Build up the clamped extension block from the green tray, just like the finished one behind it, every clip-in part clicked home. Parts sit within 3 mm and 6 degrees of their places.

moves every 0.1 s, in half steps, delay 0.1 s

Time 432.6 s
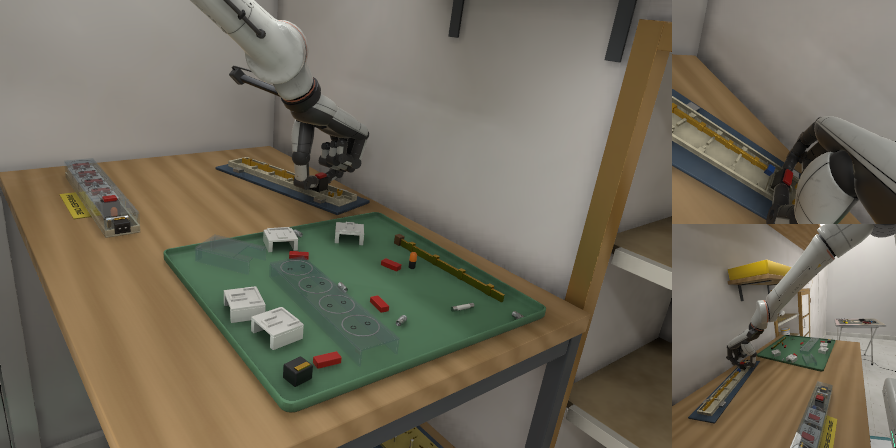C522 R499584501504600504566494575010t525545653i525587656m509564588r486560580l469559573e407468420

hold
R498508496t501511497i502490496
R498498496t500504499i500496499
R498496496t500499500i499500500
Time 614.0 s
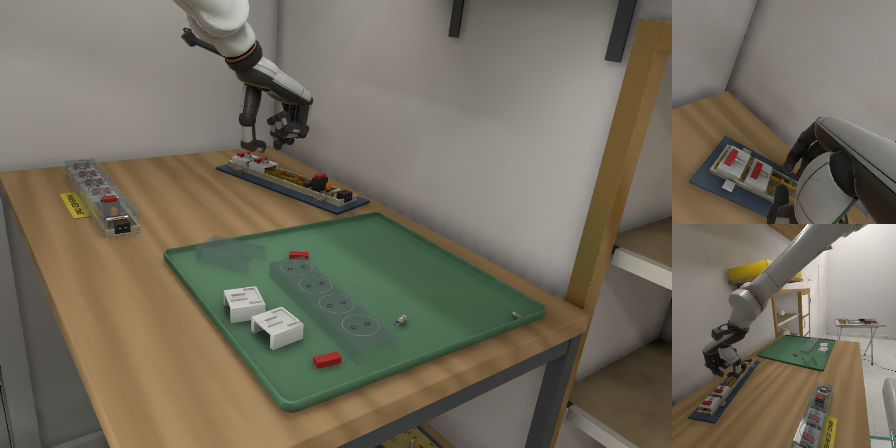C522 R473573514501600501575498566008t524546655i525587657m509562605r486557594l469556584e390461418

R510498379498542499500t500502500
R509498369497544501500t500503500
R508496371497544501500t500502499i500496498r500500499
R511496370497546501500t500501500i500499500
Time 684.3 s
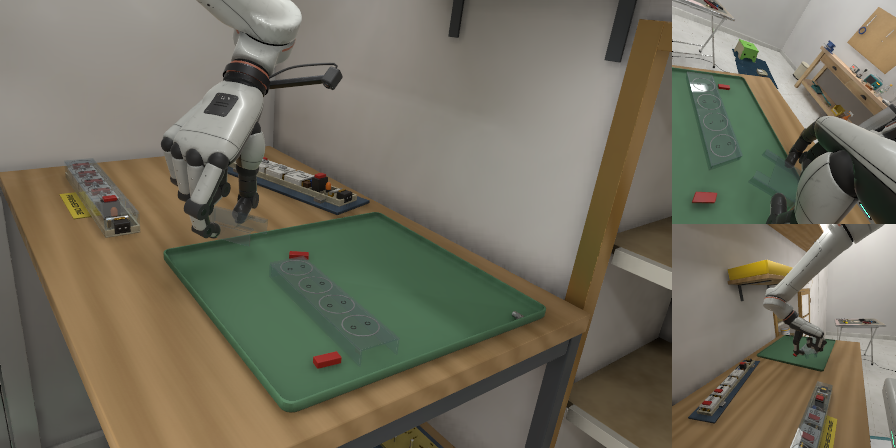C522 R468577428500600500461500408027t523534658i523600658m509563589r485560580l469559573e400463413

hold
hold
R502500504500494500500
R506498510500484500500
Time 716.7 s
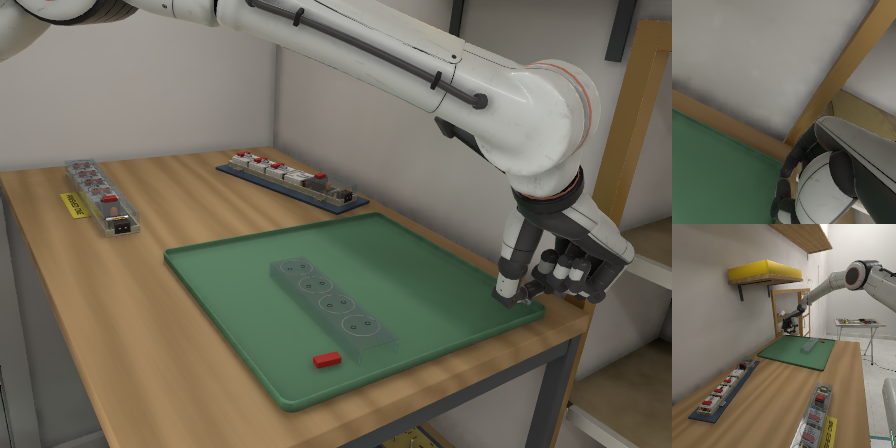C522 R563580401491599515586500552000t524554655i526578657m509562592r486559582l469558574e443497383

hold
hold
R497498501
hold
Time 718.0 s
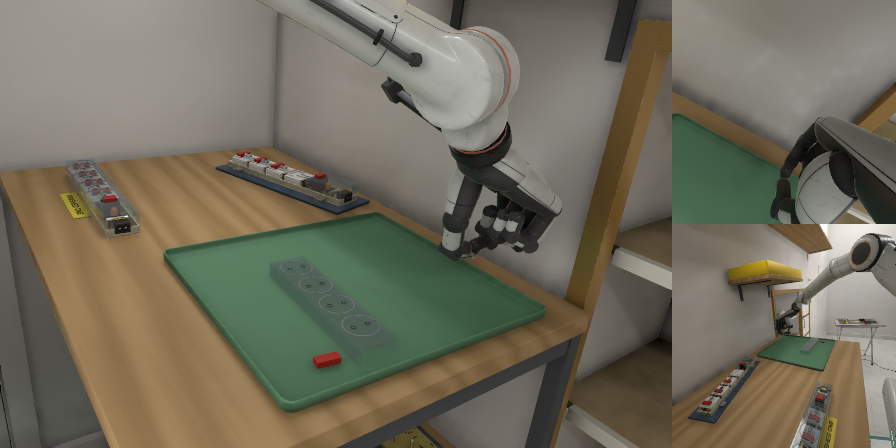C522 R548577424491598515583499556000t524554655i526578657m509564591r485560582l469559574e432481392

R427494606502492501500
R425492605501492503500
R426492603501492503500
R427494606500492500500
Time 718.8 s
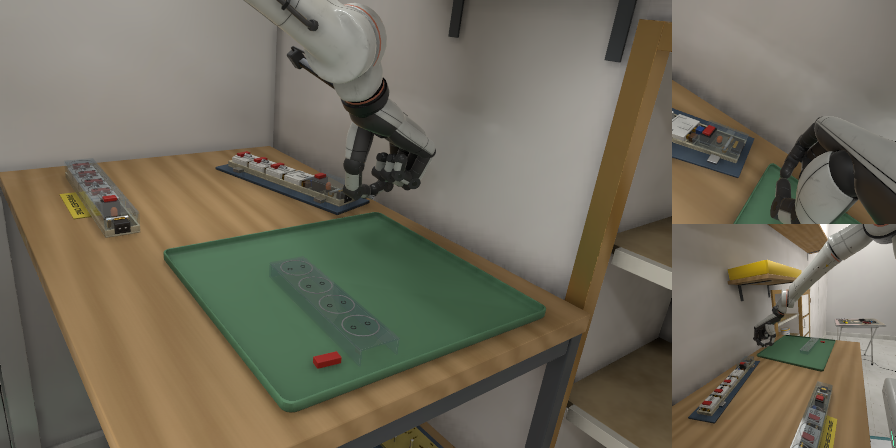C522 R515575472490599514576499565000t524554655i526578657m509564591r485560582l469559574e411467409

R428494604502492501500
R430494600502492501500
R430496600502492501500
R437500588502494501500
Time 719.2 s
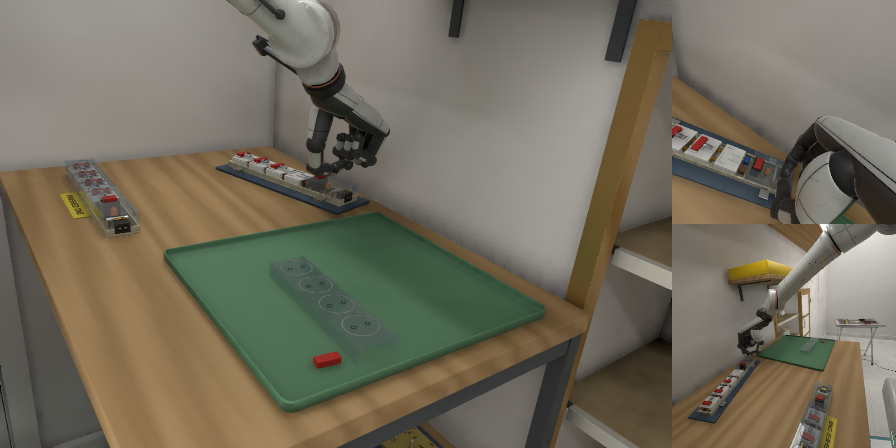C522 R499574495489598513573499569000t524554655i526578657m509564591r485560582l469559574e406466415

R448504569502496501500
R463508548502496501500
R480508526
R492506509
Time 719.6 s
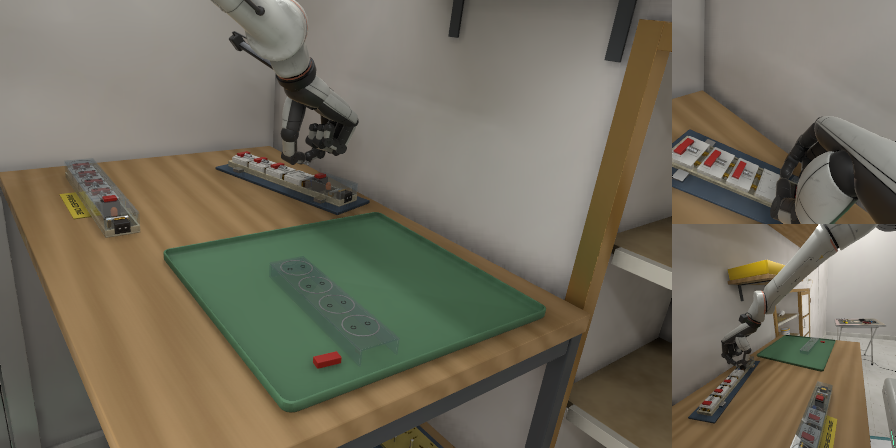C522 R489576509488598513570500571000t524554655i526578657m509564591r485560582l469559574e404466419

hold
hold
hold
hold
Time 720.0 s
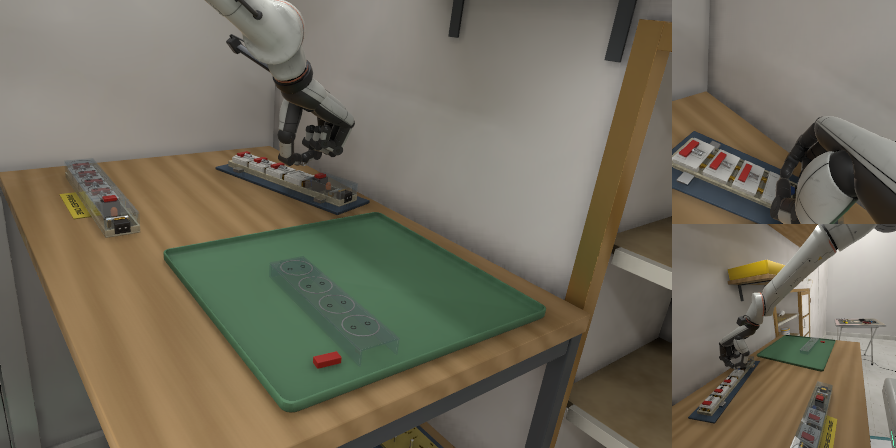C522 R488576510488598513570499571000t524554655i526578657m509564591r485560582l469559574e404467420

hold
R500498496
hold
hold
hold
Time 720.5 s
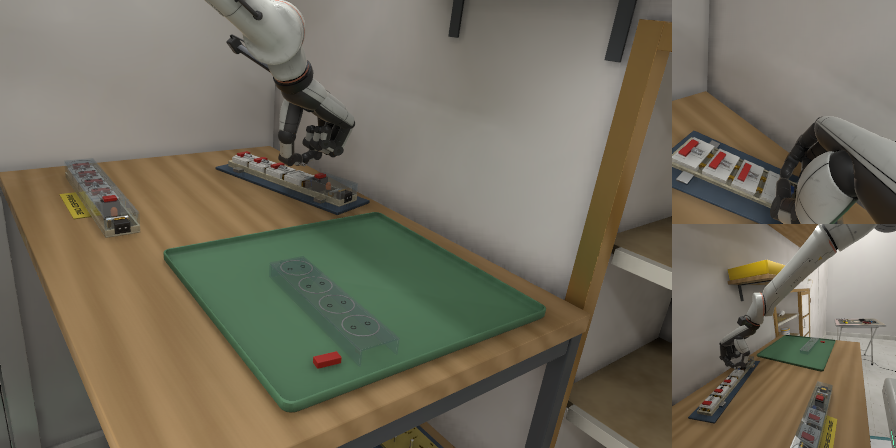C522 R489576509488598513570499571000t524554655i526578657m509564591r485560582l469559574e404466419

R498504499499500497500
R497508498498500496500
R497510498
R498510499
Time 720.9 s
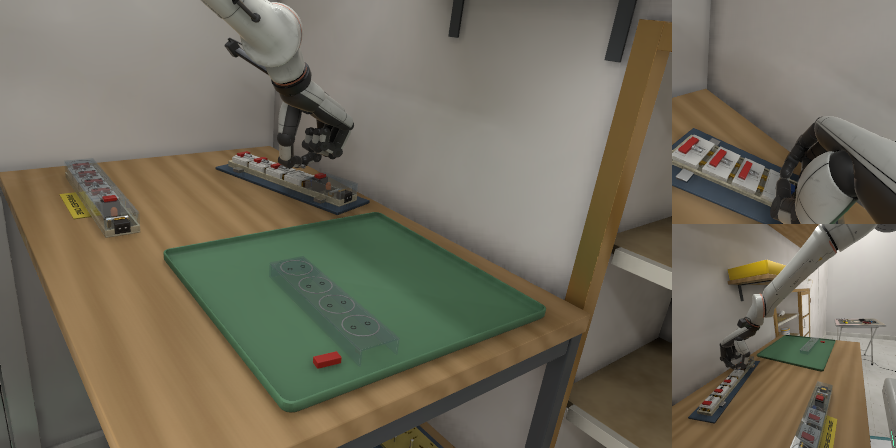C522 R488578509489599512570499571000t524554655i526578657m509564591r485560582l469559574e404467420

R498510499
R498508499
hold
R501500498
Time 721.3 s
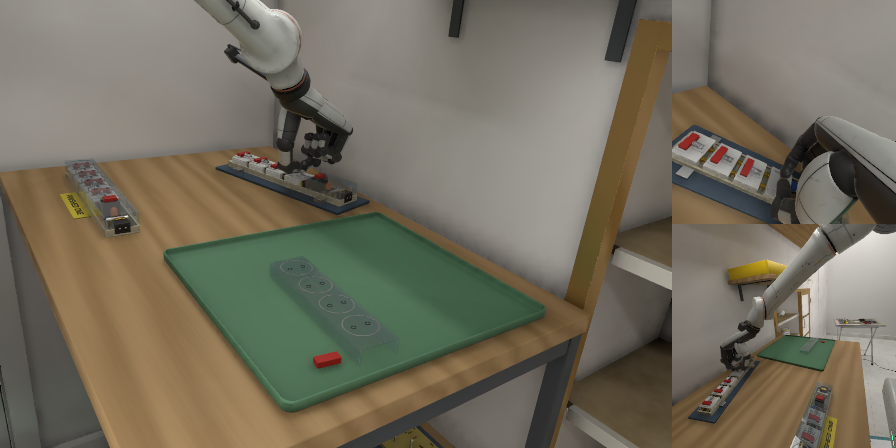C522 R488580509489599512570499571000t524554655i526578657m509564591r485560582l469559574e405467420

hold
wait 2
Rt500502499i500498499
Rt499500500i500499500
Rt500499500i500501500
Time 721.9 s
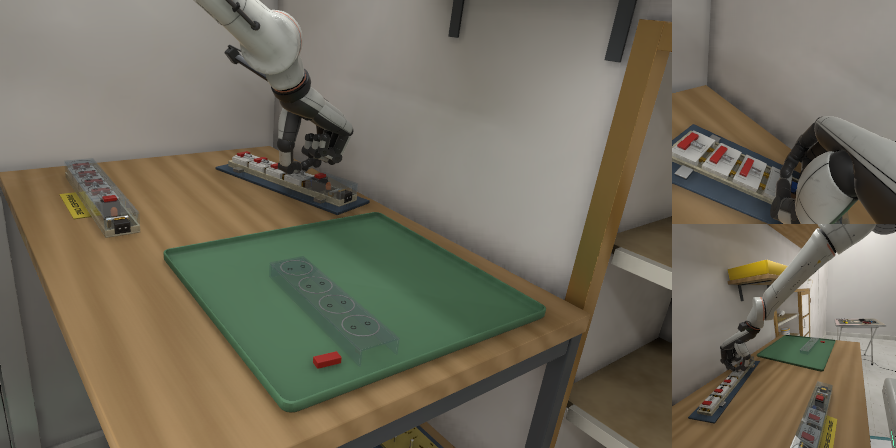C522 R489580509489599512570499571000t524554655i526578657m509564591r485560582l469559574e405467421

Rt500498500i500502500
Rt501497500i500503500m500500501r500500501l500500501
Rt500499500m500499507r500500504l500500503
Rm500500506r500500505l500500505
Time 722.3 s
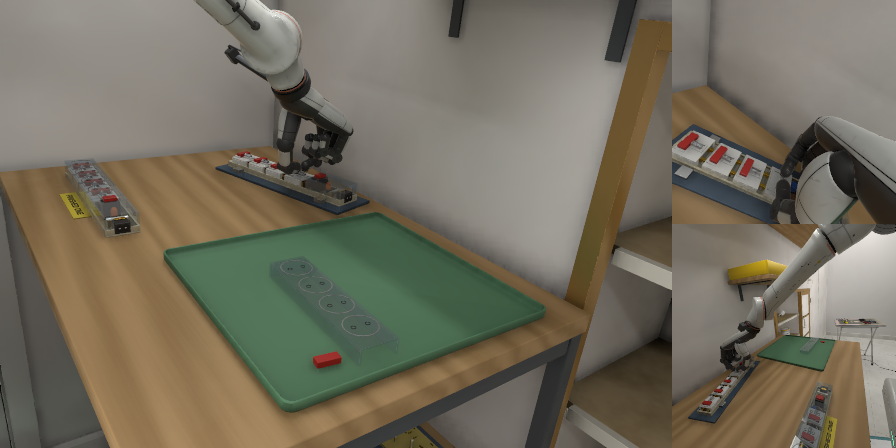C522 R489580509489599512570499571000t524552655i526581657m509563594r485560583l469558575e405467421

Rm499501506r500500505l501498506
Rm499501505l501499504
Rm500500503r500500503
Rm500500503r500500503l500500502
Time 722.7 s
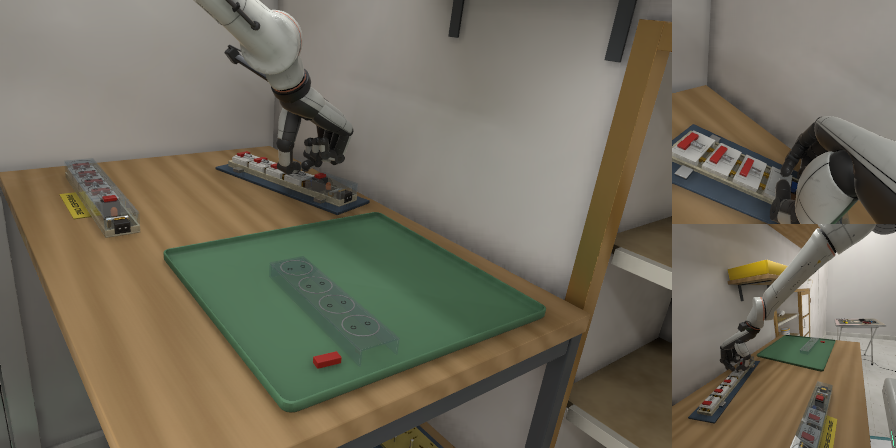C522 R489580509489599512570499571000t524552655i526581657m509563601r486560589l469557581e405467421

Rm500500503
Rr500499502
Rm500499502l501499501
Rr500499501
R498494496t500497500i499503499m500499502r500499501l501499501
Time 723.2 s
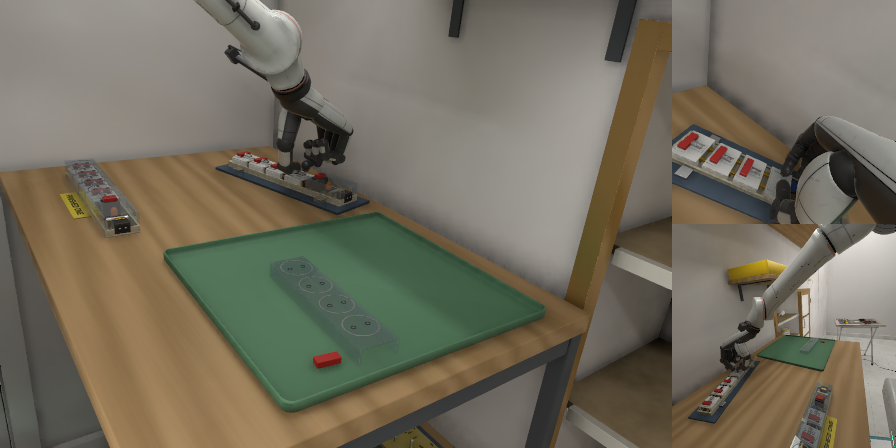C522 R489580509489599512570499571000t524552655i526581657m509562604r486558592l469556583e405467421

R500488493r500499501l501499501
R502482476498496499500r500499501
R507480453498488499500
R511482425498482499500
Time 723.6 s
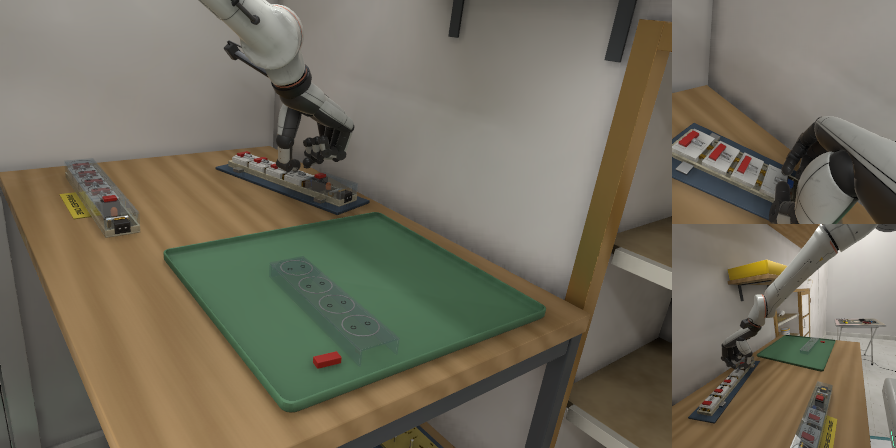C522 R489577504490599511567499574002t524549655i525584656m509562606r486557593l470555585e404466418

R513486401499478497500
R515492386499474497500
R517496376498470499500
R519498372497470498500
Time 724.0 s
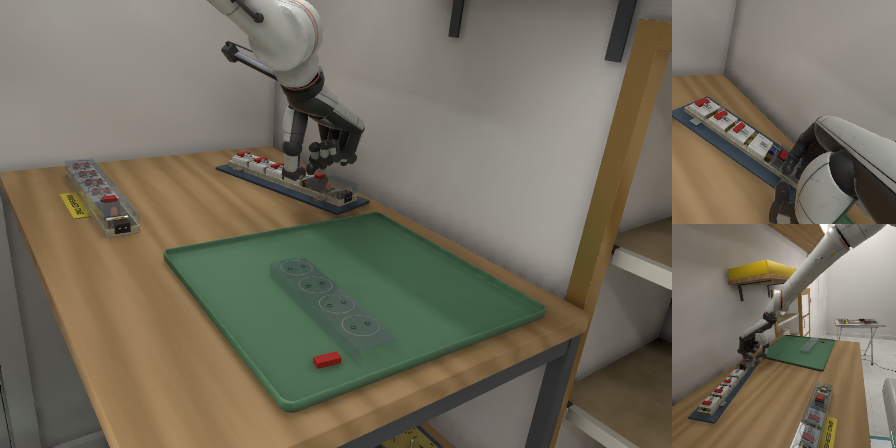C522 R493576481491599508552498585003t524549655i525584656m509562606r486557593l470555585e404463409

R517500371497470498500
R516498373496470500500
R517498371496470500500
R517500371497470498500
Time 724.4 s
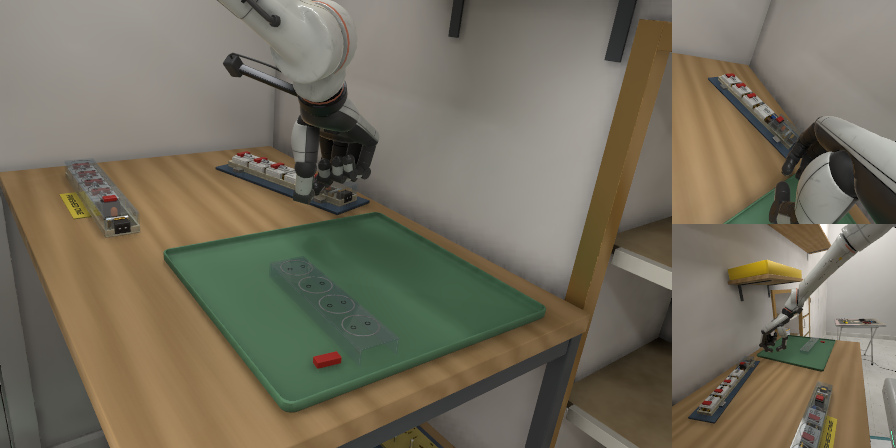C522 R497575454493600504532498595003t524549655i525584656m509562606r486557593l470555585e407464400

R517500371497470498500
R517500371497470498500
R515500375498470499500
R516502373498470499500i501500500m499500500
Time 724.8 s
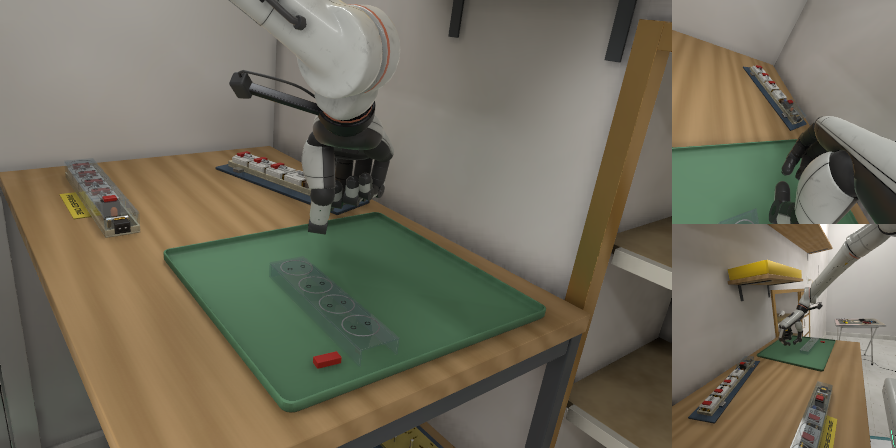C522 R501575426496600502510498599003t524549655i525584656m509562606r486557593l470555585e413467392

R516500373497470498500
R516500373497470498500
R516500373497470498500
R517504376497470498500i499500500m501500500
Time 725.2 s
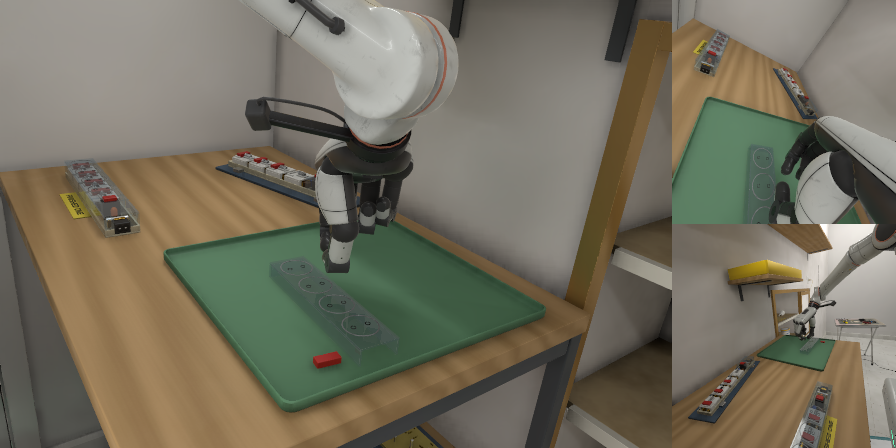C522 R505575399499600501488499599003t524549655i526584656m508562606r486557593l470555585e421473383

R516506382498472499500
R513512399497476501500
R509518422497482501500
R504522454497490501500
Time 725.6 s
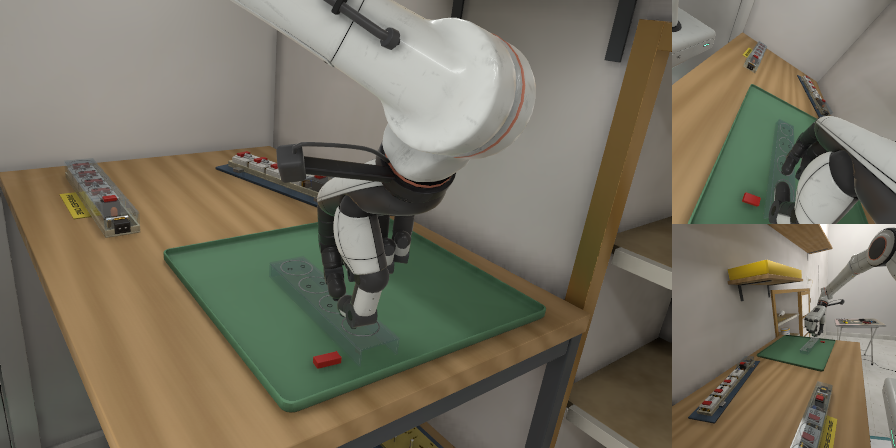C522 R508577377500600502470498595003t524549655i526584656m509562606r486557593l470555585e429482374

R501520478496494500500
R500512493
hold
hold
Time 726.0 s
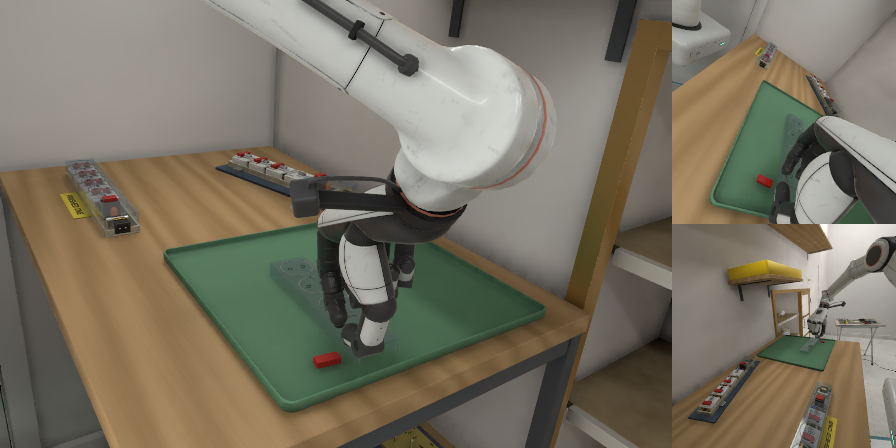C522 R508580374500600500468500595003t524549655i526584656m509562606r486557593l470555585e431484373

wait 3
R496498502
hold
R496498502
hold
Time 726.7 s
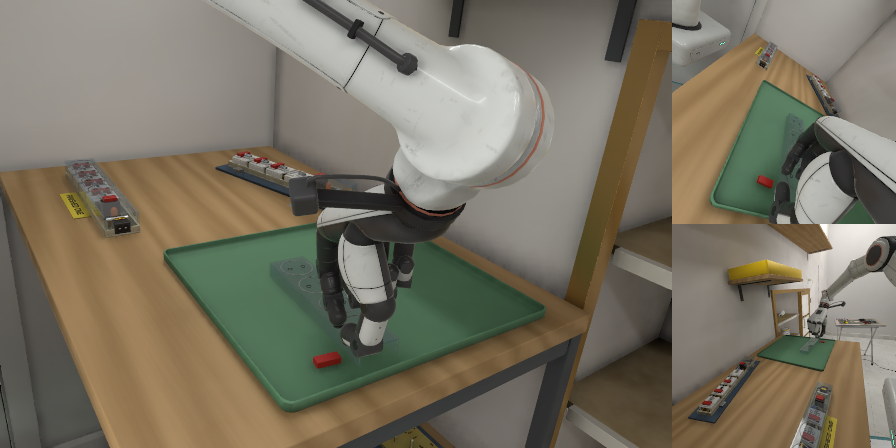C522 R508581374500600500468500595003t524549655i526584656m509562606r486557593l470555585e430483373

hold
R489506496
R478514490502498501500
R476516490
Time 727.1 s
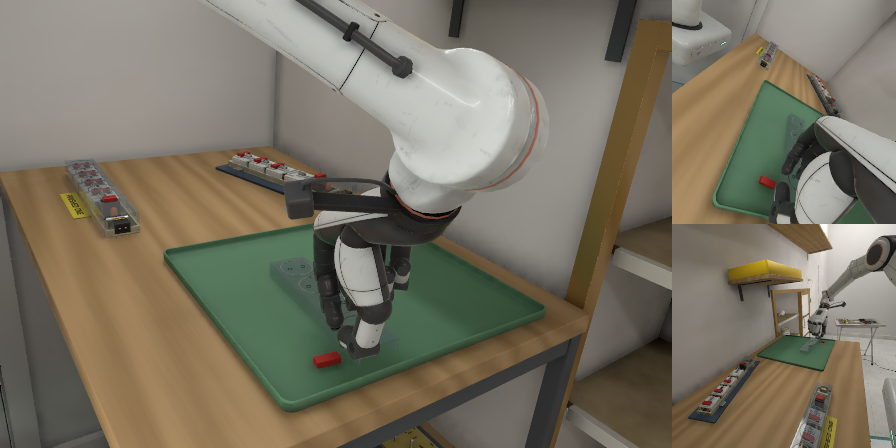C522 R506582373500600500467500594003t524549655i526584656m509562606r486557593l470555585e430483373

R483516493500498500500
R492516498
R496516500
R497512501
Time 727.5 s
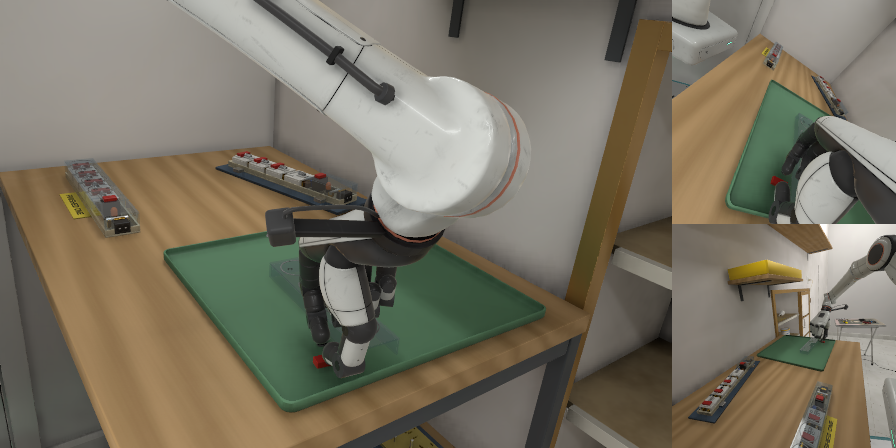C522 R504586372500600500466500594003t524549655i526584656m509562606r486557593l470555585e430483372

R497508501
hold
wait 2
Rt500505500i500495500
hold
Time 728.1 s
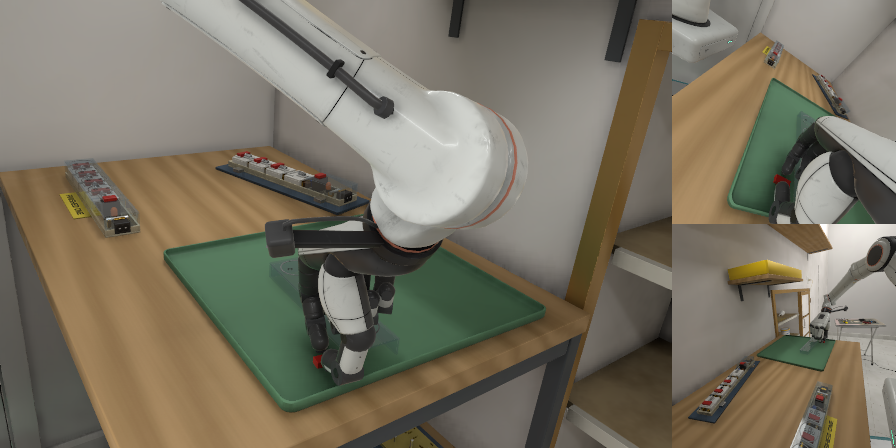C522 R504588372500600500466500594003t524549655i526584656m509562606r486557593l470555585e430484372

Rt500505500
Rt500499500
Rt501501499m500500499
Rt501503498i501496498m500500496r500500497l500501497
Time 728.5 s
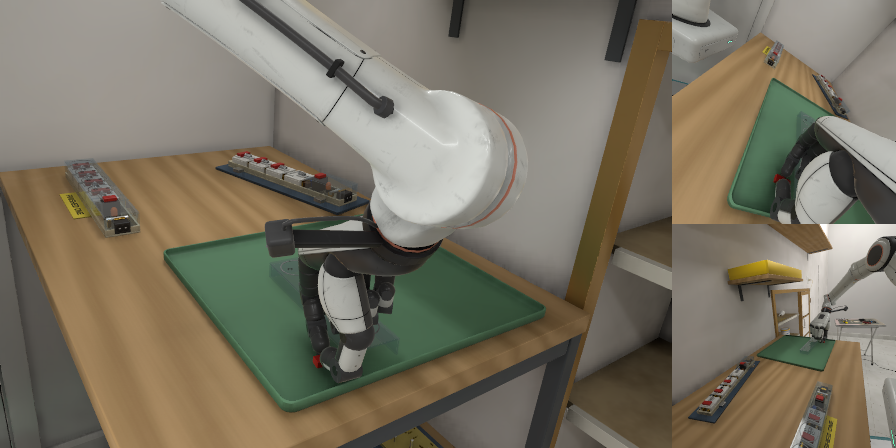C522 R504587372500600500466500594000t524553655i526580657m509562606r486557593l470555585e430483372

Rt501505497i501494497m500499495r500500496l501500496
Rm500500495r500500496l501501496
Rt500506497i501494497m500500495r500500496l501501496
Rm500500496r500501496l501501496
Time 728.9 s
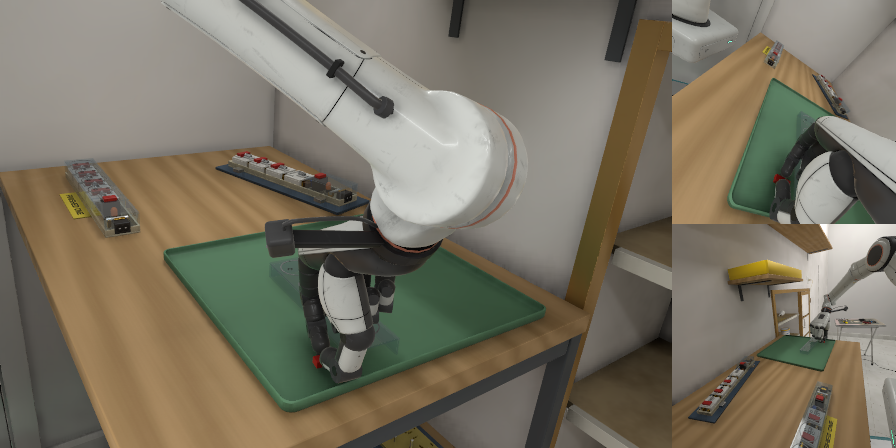C522 R504587372500600500466500594000t525552655i526580657m509562600r486557589l470556580e430484372

R497496501m500500496r500501496
R499492502m500500496r500501496l500501497
R500486500m500500496r500501496l500501497
R498482499m500500496r500501496l500501497
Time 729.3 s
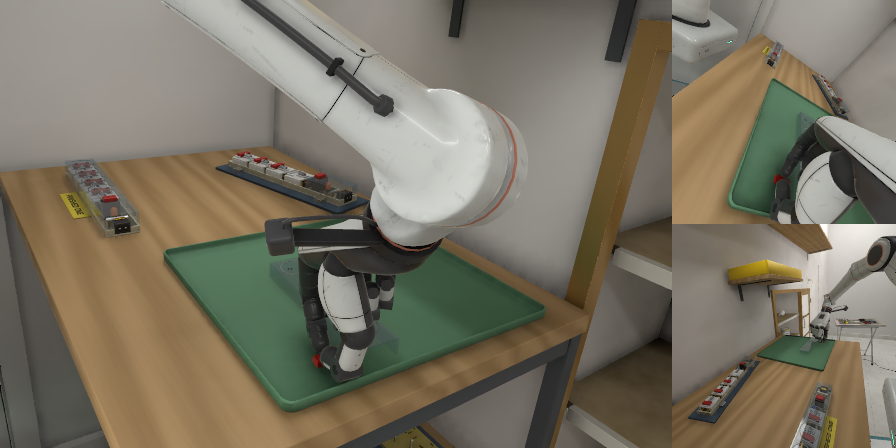C522 R504587373500600500466500594000t524552655i526580657m509562594r486558584l470557576e430483372

R497476501
R497470501t501506497m500501497r499502498l500501498
R499466502
R499468502m500502498r499502498l500501499
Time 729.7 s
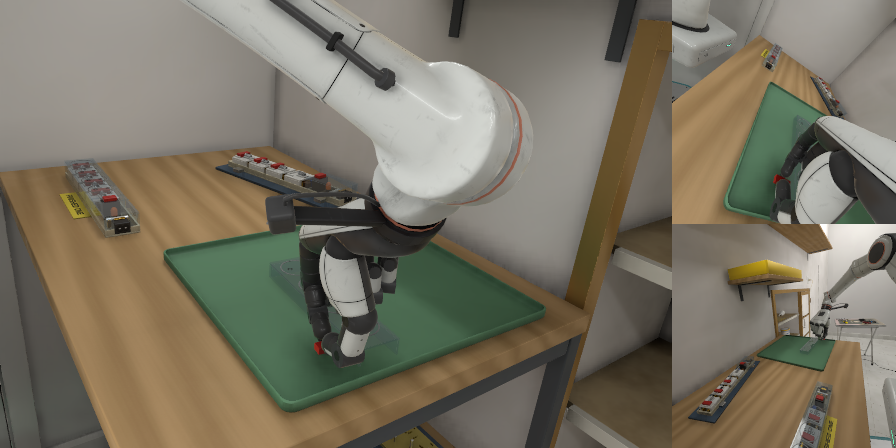C522 R504581372500600500466500594000t524552655i526580657m509562590r486560580l469559573e428481373

R497476501
R498488499
hold
hold
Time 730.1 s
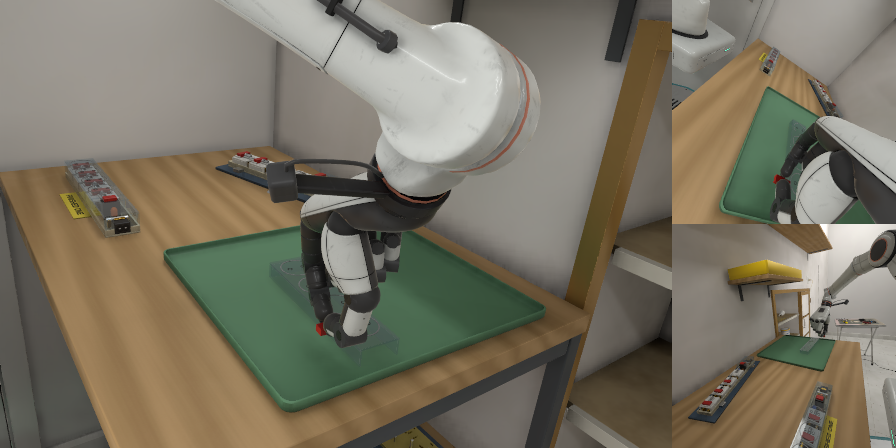C522 R504577372500600500466500594000t524552655i526580657m509564589r485561579l469559572e428481373

R497498501
R496498507500502500500
R497498517500508500500
R496498539500516500500
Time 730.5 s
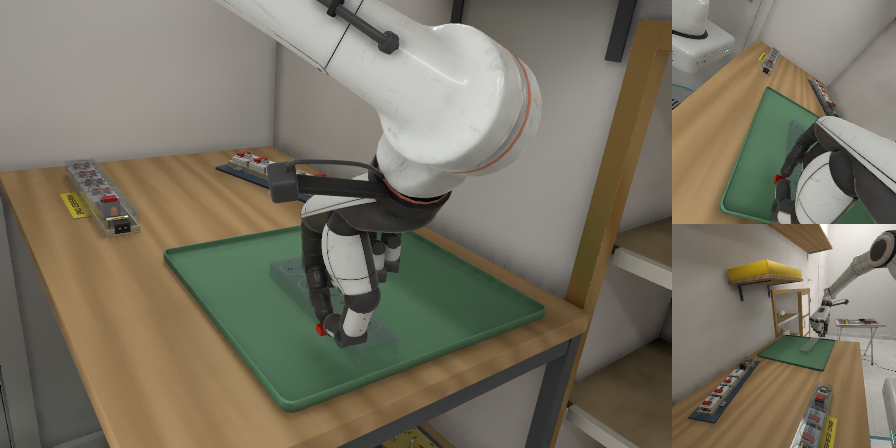C522 R504578373500600500468500595000t524552655i526580657m509564589r485561579l469559572e427480373

R497498565500524500500
R495498592498534499500
R493496612498544499500
R492496625501550498500
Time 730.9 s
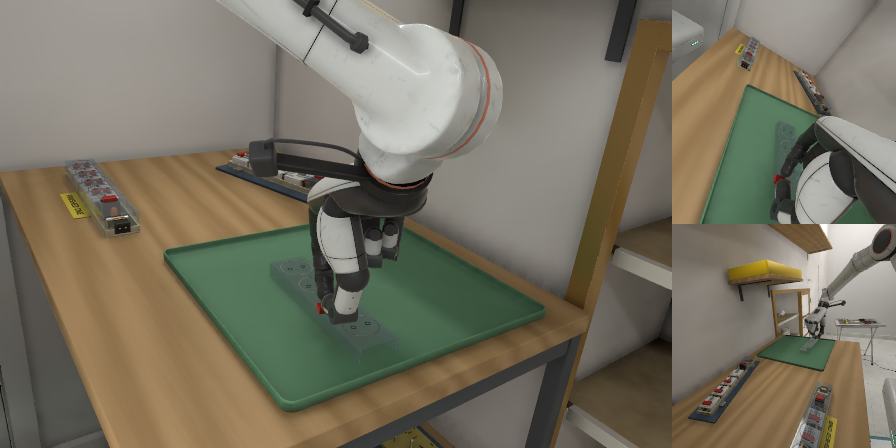C522 R504578389499600499488501599000t524552655i526580657m509564589r485561579l469559572e420472381

R494496626502550497500
R493498628500550496500
R493496628500550496500
R491500622502550497500
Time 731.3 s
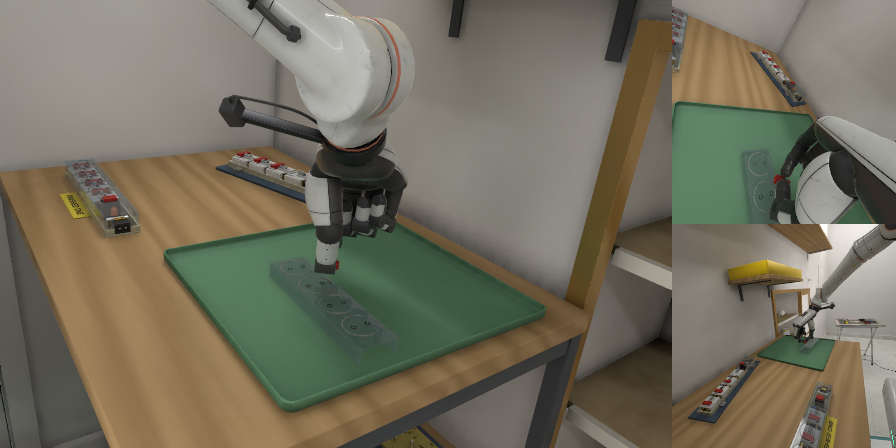C522 R503578416498600499526502597000t524552655i526580657m509564589r485561579l469559572e409464391

R493506612502546497500
R492514593500536496500
R494518566501526494500
R496520539503516495500
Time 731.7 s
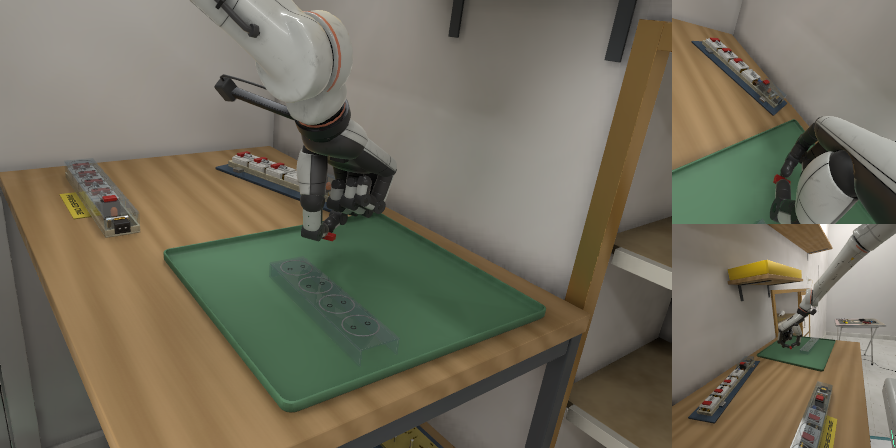C522 R502581438498600499554502584000t524552655i526580657m509564589r485561579l469559572e403462397

R497518517
R498514503501502498500
hold
R498498499501500498500
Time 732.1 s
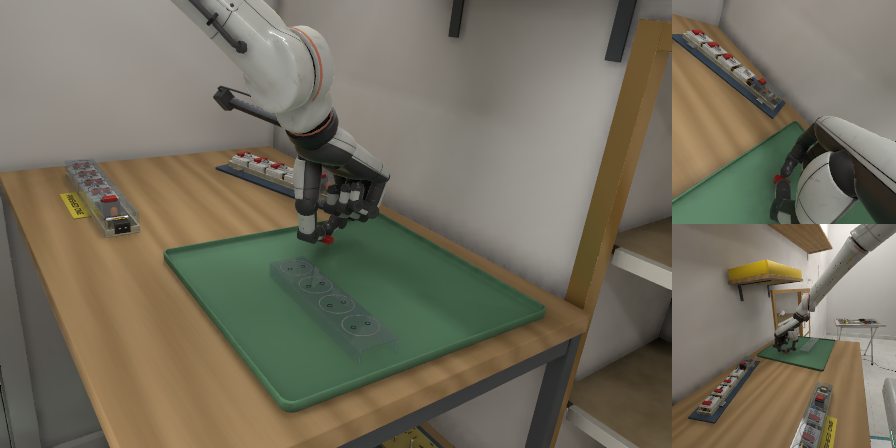C522 R501585442499600499558501581000t524552655i526580657m509564589r485561579l469559572e404462398

hold
R500498500
hold
hold
R501498498
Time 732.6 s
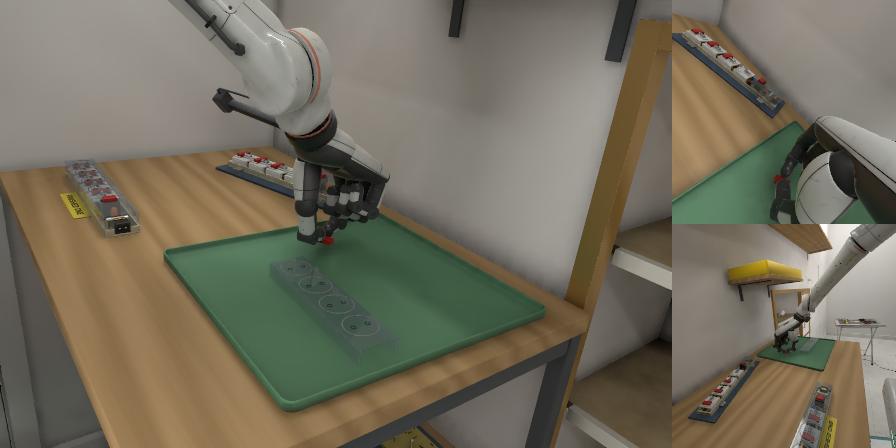C522 R502584442500600500558500581000t524552655i526580657m509564589r485561579l469559572e404462398

hold
hold
hold
R497506498
R496512500
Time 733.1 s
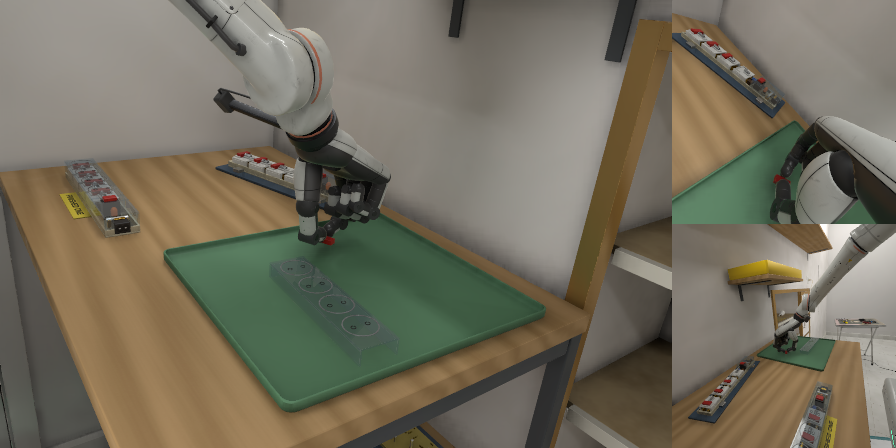C522 R502585442500600500558500581000t524552655i526580657m509564589r485561579l469559572e404462398

R496512500
R498508499
R498506499
hold
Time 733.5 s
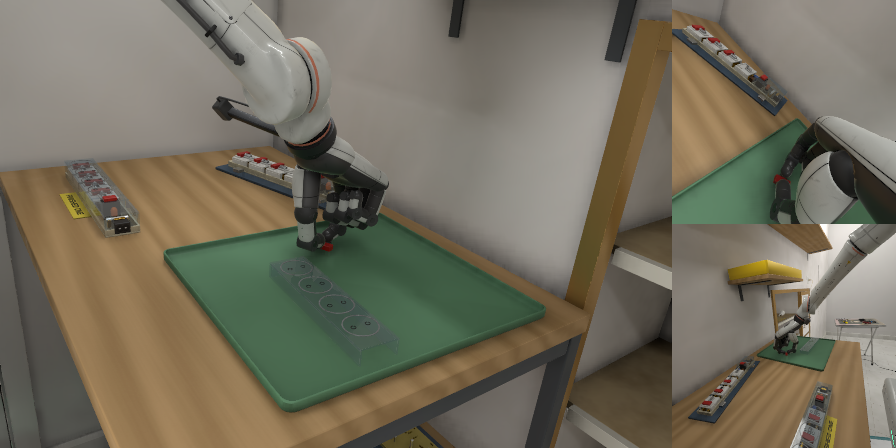C522 R502587442500600500558500581000t524552655i526580657m509564589r485561579l469559572e405463399

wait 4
R497498498
hold
hold
hold
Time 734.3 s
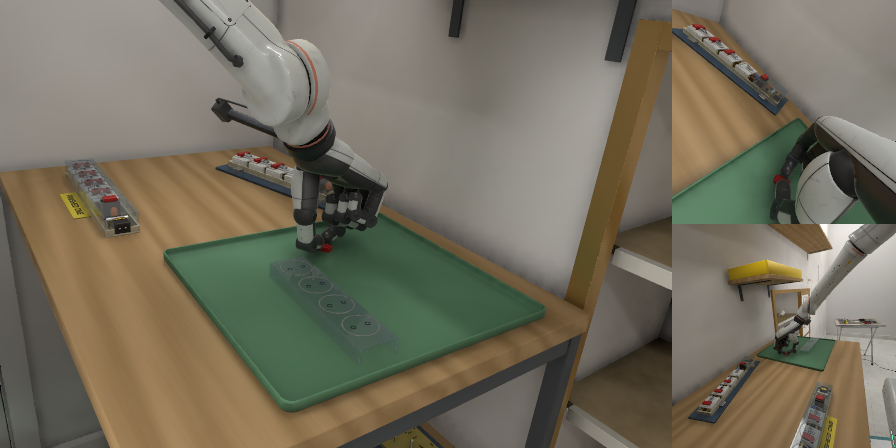C522 R501587441500600500558500581000t524552655i526580657m509564589r485561579l469559572e405462398

Rt501503499i501497499
Rt500499500i500499500
Ri500501500
Rt500498500i500502500
Rt500497500i499505500m500499502r500499501l500499501
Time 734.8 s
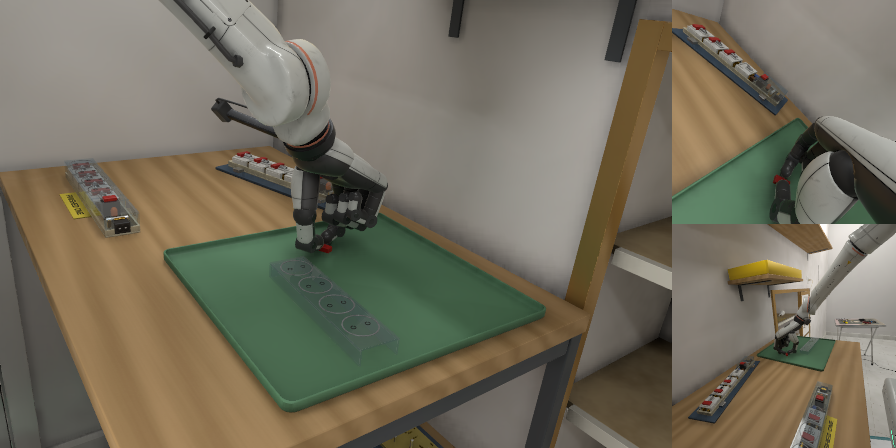C522 R501587441500600500558500581000t524551655i526581657m509564589r485561579l469559572e405462398

Rt500498500m500499508r500498506l501498505
Rm500497510r500498505l500498504
Rm499498510r500498509l501498507
Rm499500507
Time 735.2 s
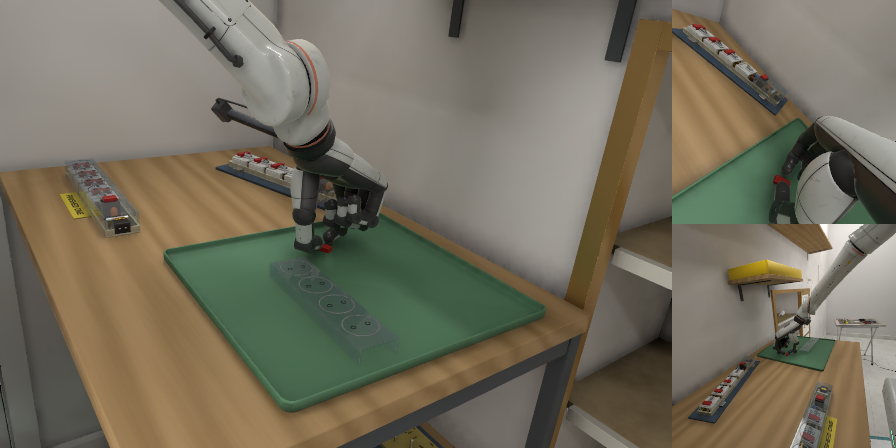C522 R501587441500600500558500581003t524549655i525585657m509561598r486558585l469557576e405462398

Rm500502505r500499506l501500504
R498496499m500500503l501500502
R498490499m500500503r500500503l501500502
R498484499l500500502
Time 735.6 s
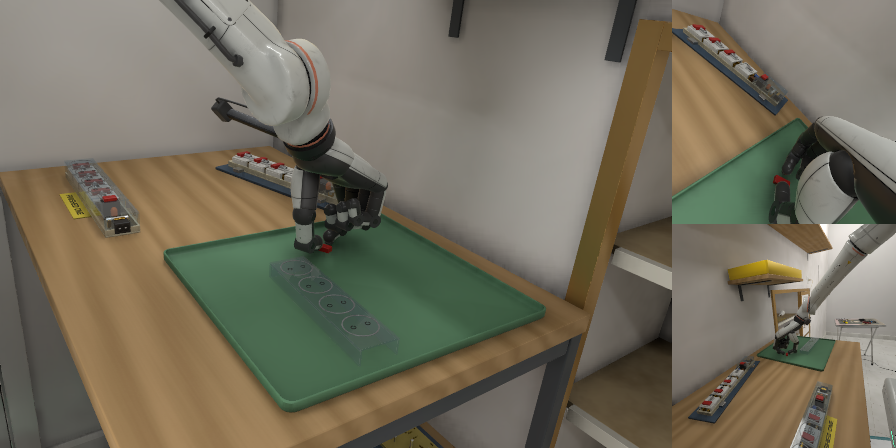C522 R501587441500600500558500581003t524549655i525585657m509561604r486557592l470556582e404462398

R500480500l500500502
R500478500
R500474500l501499501
R498476499
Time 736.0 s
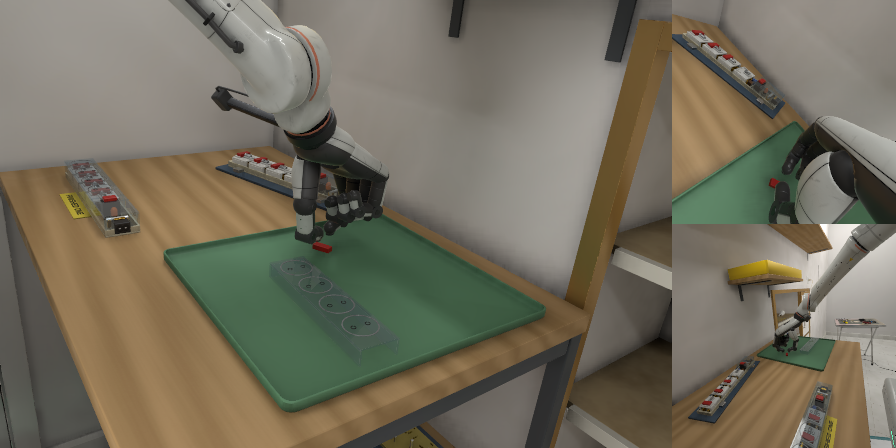C522 R501582442500600500558500581003t524549655i525585657m509561605r486557594l469556584e402461398

hold
hold
hold
R498496499500504500500t500494500i499505500
